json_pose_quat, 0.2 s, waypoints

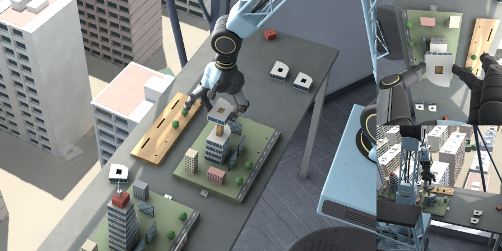R 528 0 212, 3 0 -100, 100 -7 3, 51, tips 0 -39 176, 30 96 176, 0 35 178, -30 96 176. Base. Camera 99 1195 1466, 28 -63 -72, -91 -41 0
{"arm": {"position": [0.528, 0.000, 0.212], "rotation": [0.010, 0.731, 0.683, 0.012], "gripper": 0.051, "thumb": [0.000, -0.039, 0.176], "index": [0.030, 0.096, 0.176], "middle": [0.000, 0.035, 0.178], "ring": [-0.030, 0.096, 0.176]}, "base": [0.000, 0.000, 0.000]}

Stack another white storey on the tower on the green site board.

{"arm": {"position": [0.529, 0.000, 0.185], "rotation": [0.010, 0.735, 0.678, 0.012], "gripper": 0.036, "thumb": [0.000, -0.031, 0.175], "index": [0.030, 0.095, 0.176], "middle": [0.000, 0.024, 0.175]}}
